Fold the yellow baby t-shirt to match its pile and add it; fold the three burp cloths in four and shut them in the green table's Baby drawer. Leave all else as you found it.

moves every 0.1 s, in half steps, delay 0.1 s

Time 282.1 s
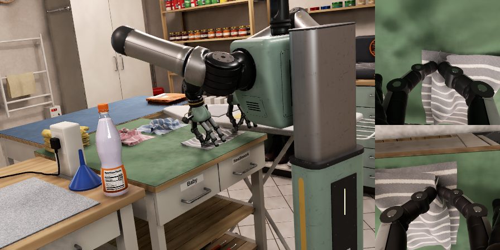C514 R542612687491599490575500433000t500490645i523584642m500507648r477584642e616506694 L503612640509599510425500566000t500509646i523416641m500492648r477416642e449507587

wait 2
R503500497 L503500497
R506502495 L506502495
R508504494 L508504494501502498500
R510506493 L510504495
R510506493 L510504493
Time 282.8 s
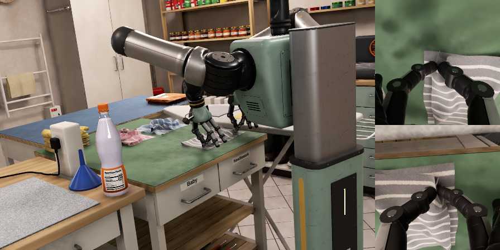C514 R543613686491599490575500434000t500490645i523584642m500507648r477584642e617506694 L504613639510599510425500567000t500509646i523416641m500492648r477416642e449508587

R510506495 L508502494
R510504495 L506502495
R507502496 L506502495
R503500497
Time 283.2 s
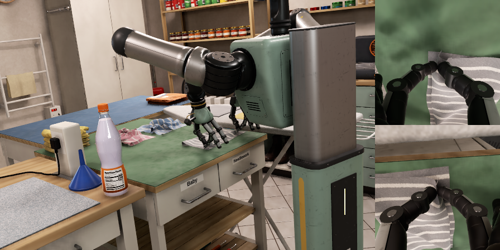C514 R545615686491599490575500433000t500490645i523584642m500507648r477584642e618507694 L506614638510599510425500567000t500509646i523416641m500492648r477416642e449508588

hold
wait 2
Rt500504498i500502499m500492496r500502499 Lt500495498i500498500m500508496r500498499
R503498497t500497499i500509495m500502498r500509494 L503498497t500503499i500493496m500499498r500491494
R506500495t500488500i500513492m500512499r500513491 L506498495t500512499i500488492m500488499r500488492
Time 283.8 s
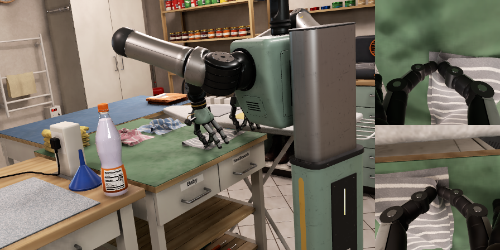C514 R545615685491599490575500433000t500490645i523585641m500507647r477585642e619507694 L506614638510599510425500567000t500509646i523414641m500492648r477415642e449508588

R506500493t500486500i500513491m500516500r500515489 L506498493t500515499i500487491m500485499r500487491
R506498493t500487500i500511491m500515500 L506498493t500513500i500489492r500488491
R504498493t500493500i500508494m500508500r500507494 L506498493i500492494
R504498493
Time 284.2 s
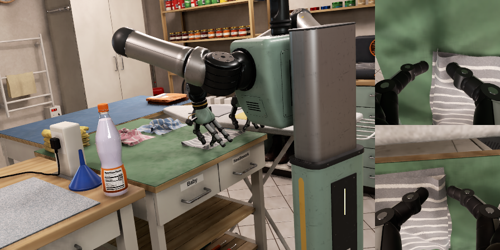C514 R547615685491599490575500433026t500477645i523599632m500521647r477600631e619507694 L507614637510599510426500567025t500522645i523400632m500479646r477400631e450508588

R506498495 L504500495
R506498495 L506500493
R506500493 L506498493
L506498495
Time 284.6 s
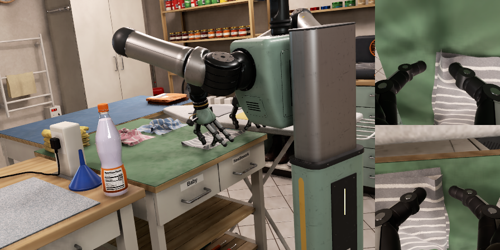C514 R548615683491599490575500433029t500476645i523603629m500523646r477602629e620507694 L508614636510599510425500567029t500524645i523397629m500477646r477398630e450508588

R504498495 L504498495
R504498495 L504498495
L503498497
hold
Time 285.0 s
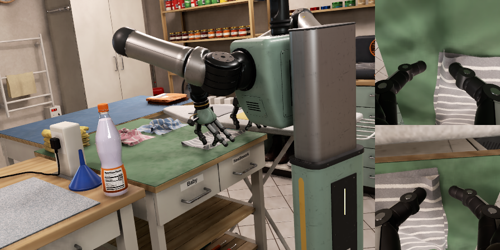C514 R548615683491599490575500433029t500476645i523603629m500523646r477602629e621507694 L509614635510599510426500567029t500524645i523397629m500477646r477398630e450508588

hold
R501478496500492500500t500498500m500502500 L500480494500494500500t500502500m500498500
R498458493500486500500e499470489 L501460490502486501500e503472484
R493450490500480500500t500498500m500502500 L499456489502478501500e502468480
R489456488501474498500 L497464489502474501500
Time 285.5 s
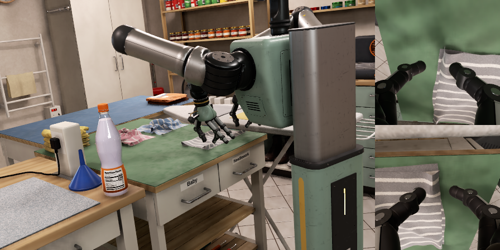C514 R548611683491599489578500437032t500475645i523603629m500524646r477602629e621504693 L509610635509599511422500563032t500525645i523397629m500476646r477398630e450505586

R479468492502470499500 L496478493502472499500
R467478492502468499500 L497488495501472498500
R456484494501468498500 L495494496501472498500
R449486496502468499500 L495494496502472499500
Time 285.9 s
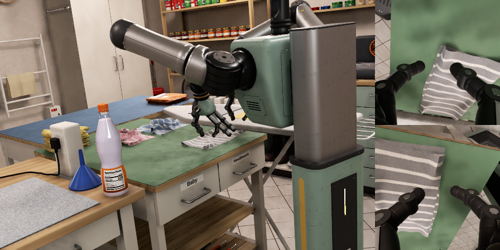C514 R543603681494599489590500456034t500474645i523603629m500525647r477602629e616499691 L508605633507599515411500545033t500526645i523397629m500476646r477398630e450502583

R443488496502468499500 L495494496502472499500
R437488494502468499500 L497494497502472499500
R433490495502470499500 L496496499501474498500
R431492495502470499500 L496496499501474498500e499494496
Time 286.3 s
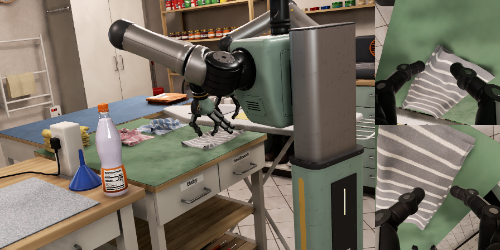C514 R531601680499599489598499480034t500474645i523603629m500525647r477602629e601496687 L507604633505598517403500525033t500526645i523397629m500476646r477398630e449502582

R431494495502468499500 L496496499502472499500
R434494491502468501500e424496461 L498496501502472499500
R439494487502470501500 L498498501501472498500
R444496484502470499500 L498498501501472498500
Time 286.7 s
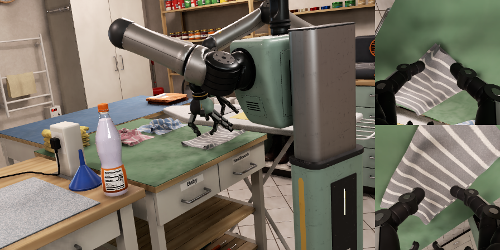C514 R514600679503600491600498506034t500474645i523603629m500525647r477602629e580495677 L505603634502598519400502502033t500526645i523397629m500476646r477398630e449501581

R450498479502468499500 L500498500502472499500
R455500476502470499500 L500500500502470499500
R460502474502472501500 L499502502502470499500
R462506472502472501500 L499504504504470499500
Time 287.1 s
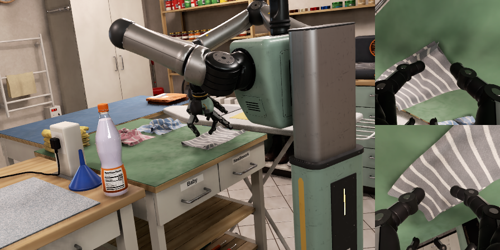C514 R502600674506600493595496529034t500474645i523603629m500525647r477602629e568496669 L504603634499598521402504479033t500526645i523397629m500476646r477398630e450502583

R463510470504472499500 L499506504504468501500
R463512470504472499500 L499508504504468501500e511498520
R463516469502472499500e456530471 L499512504502470499500e511500520
R463520469502472501500e457540477 L499514504502470499500
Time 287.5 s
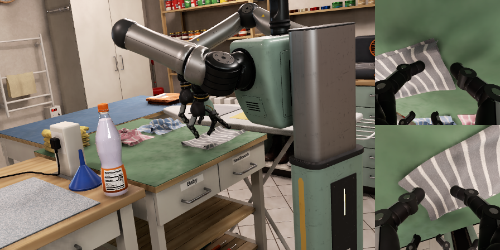C514 R493602668508600497587495549034t500474645i523603629m500525647r477602629e558499661 L503605635494597523410505457033t500526645i523397629m500476646r477398630e452501587

R464524467502472501500e457542475 L499516504502468501500
R466524467504472499500e458544471 L499516504504468501500
R470522468504476499500e461542470 L501514504504472499500
R480516475502482501500 L499512502502476499500
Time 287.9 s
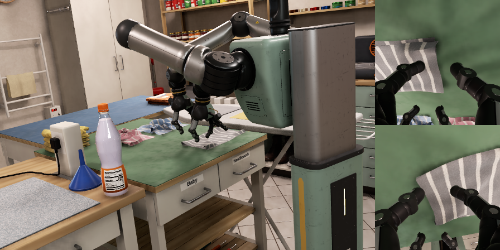C514 R485608661509600500574493566034t500474645i523603629m500525647r477602629e550508655 L502609636489597523423507437033t500526645i523397629m500476646r477398630e454503592

R491506487 L500508500502486501500
R501500498500498500500
R504498499
hold
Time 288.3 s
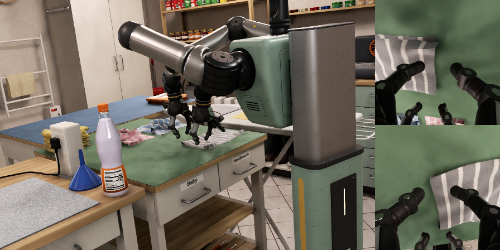C514 R483609658509600501570493571034t500474645i523603629m500525647r477602629e548509653 L502611636487596523429508430033t500526645i523397629m500476646r477398630e455504593

hold
hold
R505502497501498502500 L505500504501498502500
R506508495503496503500e500512508 L508504507503496503500
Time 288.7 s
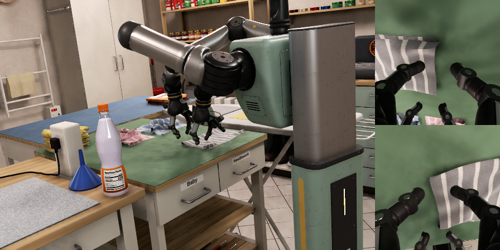C514 R483610658509600502570493571034t500474645i523603629m500525647r477602629e549509654 L502611637487596524429507430033t500526645i523397629m500476646r477398630e455504594

R506512493503496503500e500514508 L510508509505496506500
R507516492503494503500e498516508 L510512509504494507500
R504518493503494503500e498518508 L508514507505496506500
R504518495501496502500e496522507 L507514504505498504500
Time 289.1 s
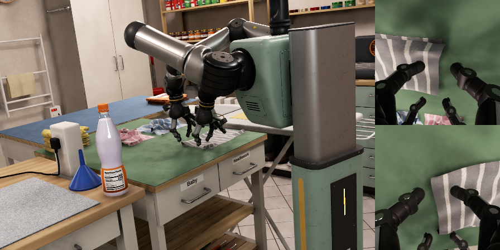C514 R483613657507600504567492574034t500474645i523603629m500525647r477602629e549512656 L503613639482595526431507428033t500526645i523397629m500476646r477398630e460505600

R501516496e498522508 L504512499
R501514498e496522505 L502510499
R502512499 L502508499500498500500
R504508499 L504506499
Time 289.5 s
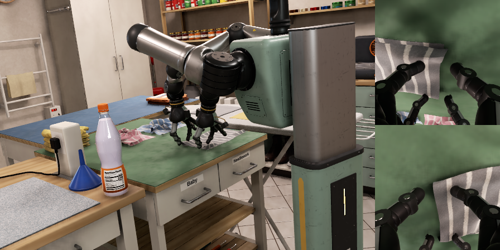C514 R483617656506600504567493574034t500474645i523603629m500525647r477602629e549515657 L503616639481594527432507427033t500526645i523397629m500476646r477398630e460506602

hold
R502500499 L502500499
R502500499
hold
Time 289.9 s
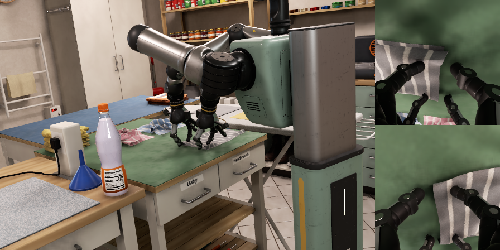C514 R483618656506600504567492574034t500474645i523603629m500525647r477602629e548516657 L504617639481594527432507427033t500526645i523397629m500476646r477398630e460507603

hold
hold
hold
R504498499
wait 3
R504500501 L502500501
R504502501 L502502501
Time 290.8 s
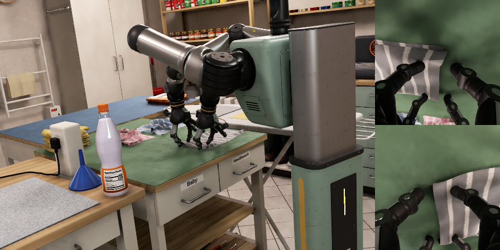C514 R483618656506600504567492574034t500474645i523603629m500525647r477602629e549516657 L504617639481594527432507427033t500526645i523397629m500476646r477398630e460507603

R504504499 L502504501
R502504499 L502504501
R502506499
Rt500499500 L502504501t500501500
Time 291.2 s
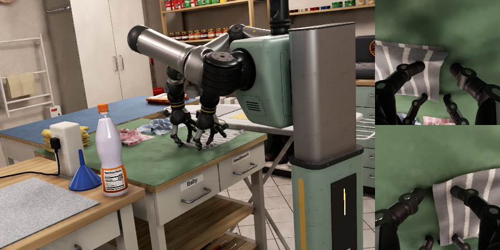C514 R483618656506600504567493574033t500475645i523603629m500525647r477602629e549516658 L503617639481594527432507427033t500526645i523397629m500476646r477398630e460508603

R504504501
Rt500498500
Lt500501501
Rt500498501
Rt500498501
Lt500502501
L502504501500500500500
R504504499499500502500t500498501 L504502501497500503500
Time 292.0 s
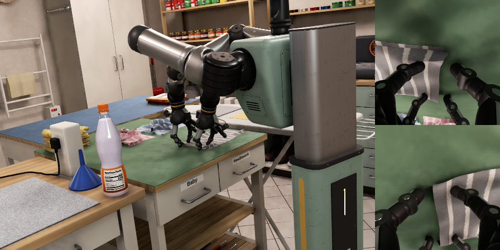C514 R483618656506600504567493574033t500474644i523603629m500525647r477602629e549516658 L503617639481594526432507427033t500526645i523397629m500476646r477398630e461508603

R504504499496500505500t500497501 L504502501496498505500
L502502501t500502501
L502502501
L500502500500500500500
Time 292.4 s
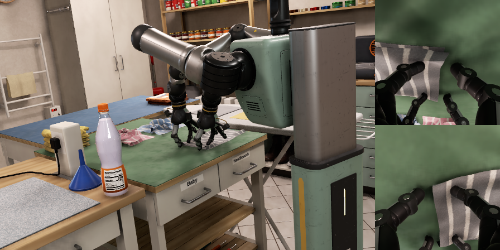C514 R484618657503600502567496574034t500473645i523603629m500525647r477602629e550516660 L504617639478595524433503426034t500527645i523397629m500476646r477398630e463507606

R502504499t500498501
R502504499
hold
hold
R502504499498500499500t500497502 L500504500500500500500
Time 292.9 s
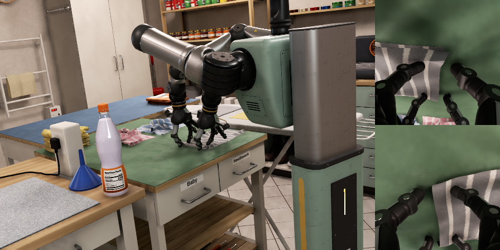C514 R483618657503600502567496574034t500474645i523603629m500525647r477602629e551516660 L504617639478595524433503426034t500527645i523397629m500476646r477398630e463507606

R502504499495500503500 L500504500498500501500
L502502501
L502502501499498502500
hold
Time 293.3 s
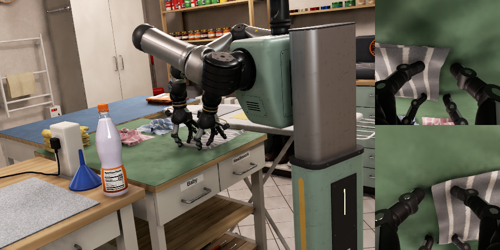C514 R484619657502600500567499574033t500474645i523603629m500525646r477602629e552516662 L504618639477595522433501426033t500527645i523397629m500476646r477398630e464507606

hold
Rt500496500 L501504498
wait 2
R502504499
Rt500499500m500499500 Lt500499500m500501500
Rt500504500m500496500 Lt500495500m500504500
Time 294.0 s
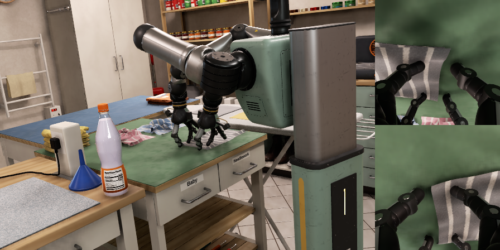C514 R484619657502600500567499574034t500473645i523603629m500524646r477602629e552516662 L504618639476595522434501425033t500527645i523397629m500476646r477398630e465507607

hold
Rt500505500m500496500 Lt500495500m500504500
Rt500505500m500496500 Lt500495500m500504500
R504504499500500500500t500505500m500496500 Lt500495500m500504500
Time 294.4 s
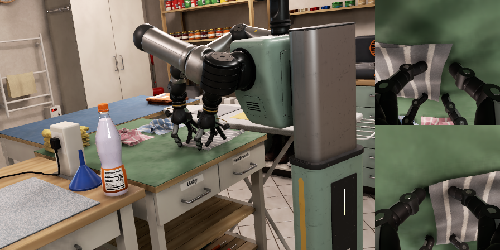C514 R483619656502600500567499575028t500476645i523603629m500521646r477602629e552517662 L503618639476595522434500425027t500524645i523397629m500479646r477398630e465507607

Rt500505500m500496500 Lt500495500m500504500
R504504501t500505500m500496500 Lt500494500m500504501
Rt500505500m500496500 L504502501m500504500
Rt500505500m500496501 Lt500494499m500505500
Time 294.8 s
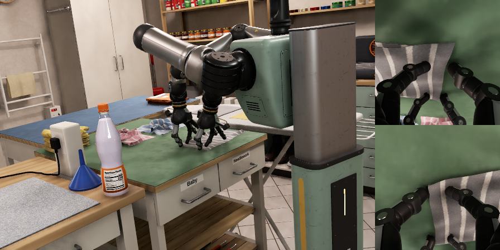C514 R483619656501600500567499575020t500479645i523603629m500517646r477602629e552517662 L503617639476595522434500425021t500522645i523397629m500484647r477398630e465507607

Rt500505500m500496501 Lt500494500m500506500
Rt500505500m500496500 Lt500494500m500505500
Rt500505500m500495500 Lt500494500m500505500
Rt500505500m500495500 Lt500494500m500506500
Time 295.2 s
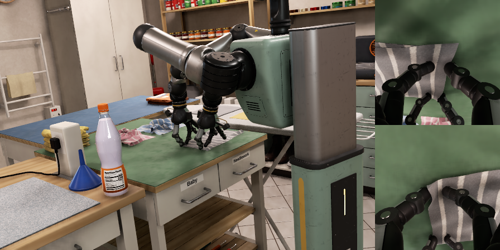C514 R483619657502600500567499575011t500484645i523603629m500512646r477602629e552516662 L503617639476595522434501425009t500517646i523397629m500490647r477398630e465507607

Rt500506500m500495500 Lt500493499m500505500
Rt500506500m500495500 L504504501m500506500
Rt500506500m500495500 Lt500494500m500506500
Rt500506500m500495500 Lt500494500m500506500
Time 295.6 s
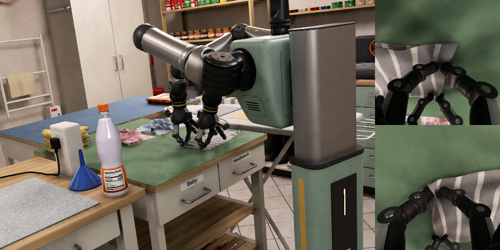C514 R483618656501600500567499575004t500487646i523603629m500509647r477602629e552516662 L503617639476595522434501425000t500513645i523397629m500495647r477398630e465507607

Rt500507499m500494499
Rt500506499m500499499 Lt500493499
R504504499t500507497i500499501m500491496r500500501 Lt500492499
Rt500511495i500496504m500485493r500498502 L504504501t500493498
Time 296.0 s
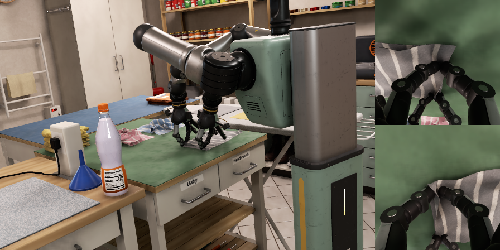C514 R483618656501600500567499575001t500490646i523603629m500509647r477602629e552516662 L503617639476595522434501425000t500512647i523397629m500496648r477398630e465507607

R504506501t500513494i500494505m500480491r500494505 Lt500492496i500501501m500510495r500500499
Ri500493506m500481491r500494505 L504504501t500488495i500504503m500516492r500502502
R504504501i500494505r500494505 Lt500485493i500507506m500521489r500506505
Ri500494505r500494505 Li500507505m500520489r500507505
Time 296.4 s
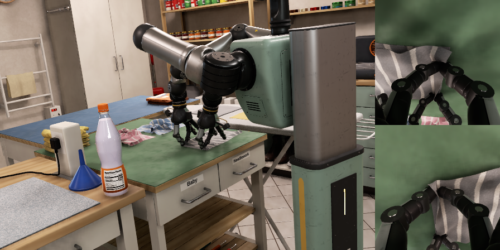C514 R483618656502600500567499575000t500490646i523596635m500508647r477597634e552516662 L503617639476595522434501425000t500511646i523401632m500497648r477402633e465507607

Ri500493505r500493505 Li500506505r500507505
Rr500493505 Li500506505r500507505
Rr500493504 Li500507504r500507504
Ri500497502r500493504 Li500507505r500507504
